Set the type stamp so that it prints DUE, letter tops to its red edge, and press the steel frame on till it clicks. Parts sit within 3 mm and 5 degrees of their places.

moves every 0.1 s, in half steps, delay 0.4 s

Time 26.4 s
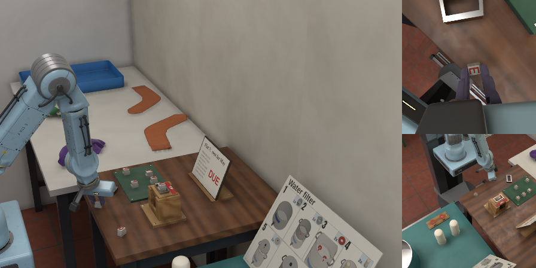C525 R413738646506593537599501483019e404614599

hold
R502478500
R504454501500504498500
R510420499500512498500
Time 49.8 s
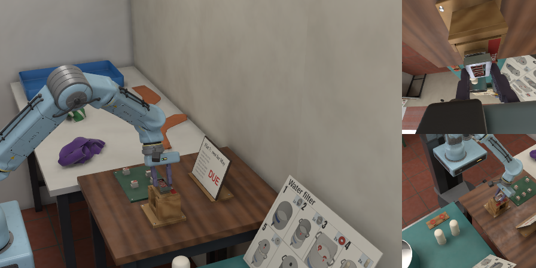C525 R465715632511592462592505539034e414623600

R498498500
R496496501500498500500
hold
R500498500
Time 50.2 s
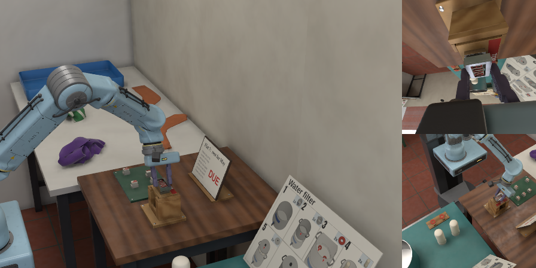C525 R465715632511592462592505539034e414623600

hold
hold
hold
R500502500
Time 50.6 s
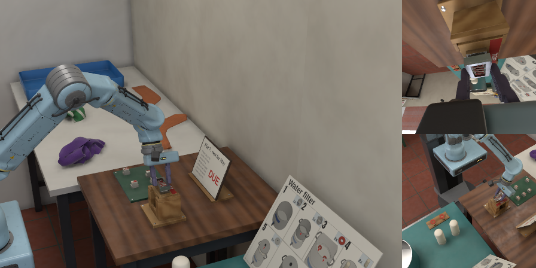C525 R465714632512592462592505540034e413623600

R500506500
R500506500
R502504498
R502504498
hold
R498504502
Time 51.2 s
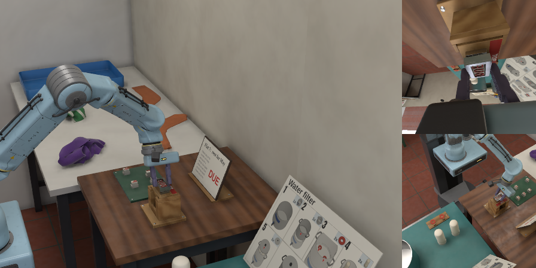C525 R465715632512592462592505540034e413623600

R496502501
R496502501
R498504502501500496500
R500506502499500494500
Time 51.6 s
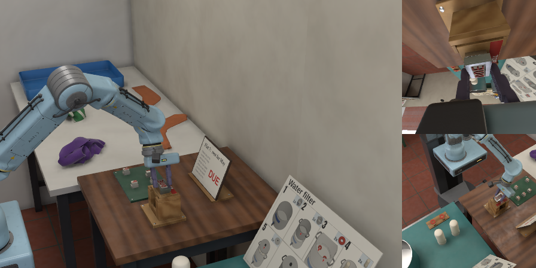C525 R465716631512592462592505540034e414623600

R500508500499500494500
R500508500501500494500
hold
hold
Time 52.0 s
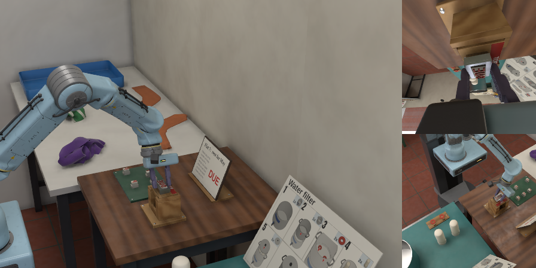C525 R464717632514592462592503540034e414623600

hold
R502504500
R502510500
R500514500
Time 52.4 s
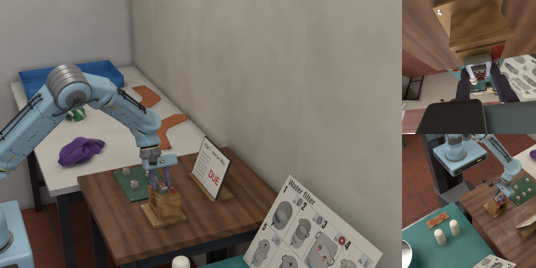C525 R465718632517591462592500540034e413623601

R500518500
hold
R502518500
R502518500
hold
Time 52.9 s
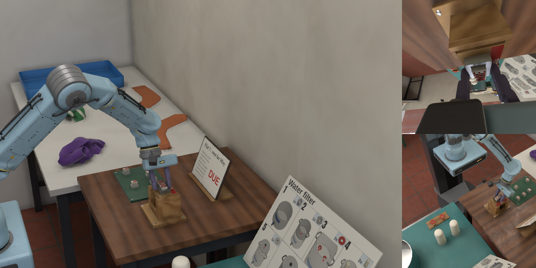C525 R465718632517591462592499540034e413623601

R502512500
R502506500
R502502500
R502496500
R500494500
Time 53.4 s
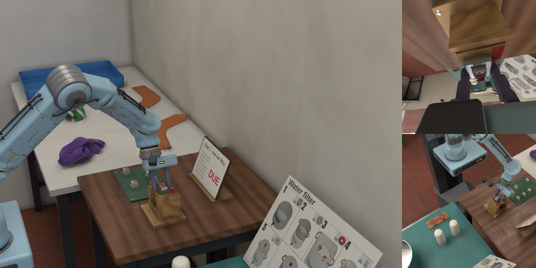C525 R465718632517591462592499539034e414623601

R500494500
hold
hold
hold
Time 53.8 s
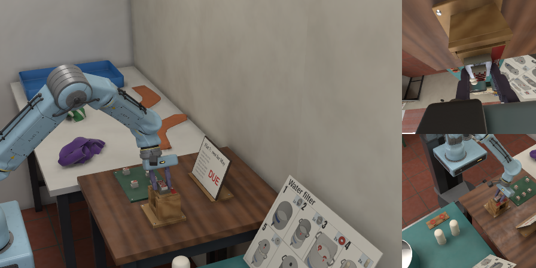C525 R465718632516591462592500540034e413623601

R500504500
R500508500
hold
R500504500
hold
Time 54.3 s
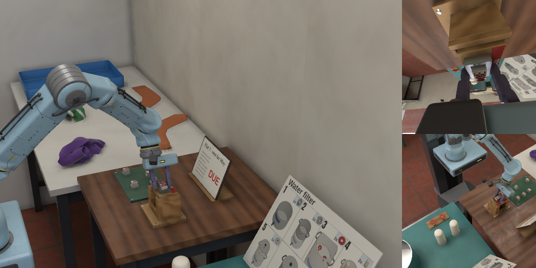C525 R465717632516591462592500540034e413623601

hold
R500500500
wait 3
R500500500500500500510
R500500500500500500508
hold
hold
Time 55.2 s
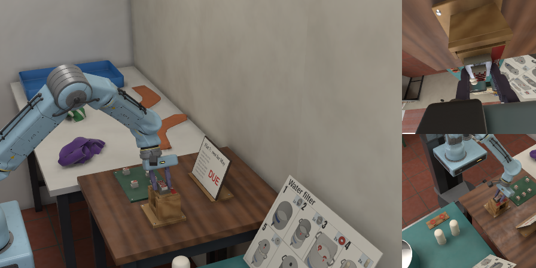C525 R465718632517591462592500540034e413623601

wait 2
R500498500500500500510
R496494499
R494478499505498495500
R490464497512496488500
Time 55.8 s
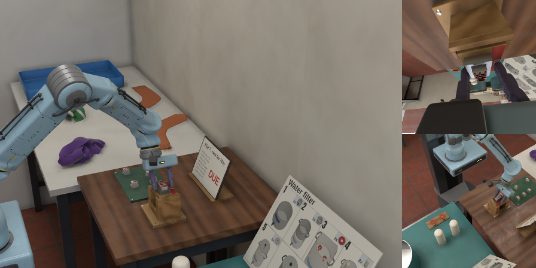C525 R465718632516591462592500540042e413623601

R479448493524492473500
R469436491536490461500
R455428489542488460500
R443432488542488472500
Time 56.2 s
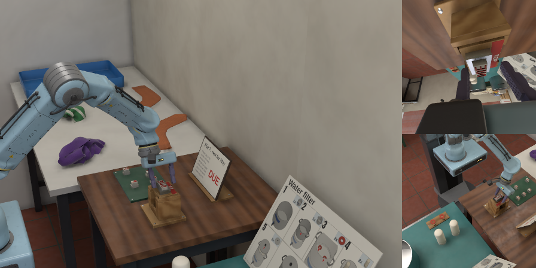C525 R464715632520591464591496541053e411621600

R439444485541490484500
R451472487531494496500
R469496491518496505500
R488506496507498505500
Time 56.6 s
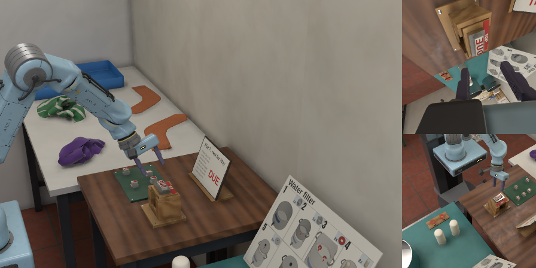C525 R456701630545589491582462542053e392605591

R496502499
hold
hold
hold
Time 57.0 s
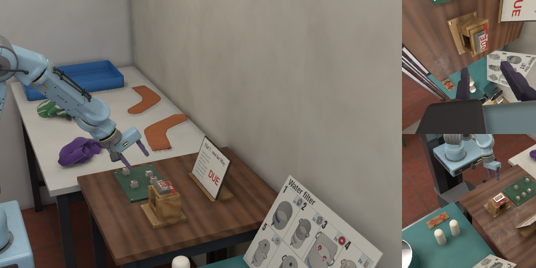C525 R447696627548587510580452537052e373597585

hold
hold
hold
hold
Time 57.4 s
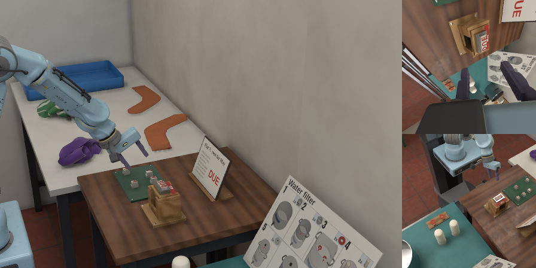C525 R446696627548587510580452537052e373597585

hold
hold
hold
hold
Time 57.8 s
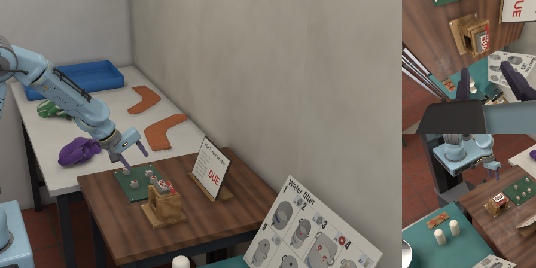C525 R447696627548587510580452537052e373597585

hold
hold
hold
hold
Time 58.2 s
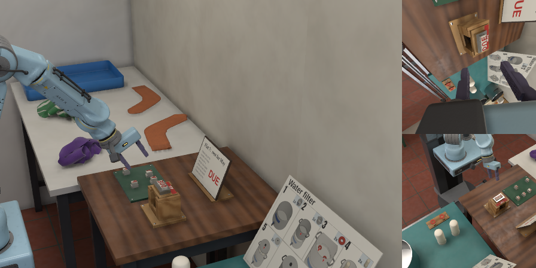C525 R447696627548587510580452537052e373597585

done
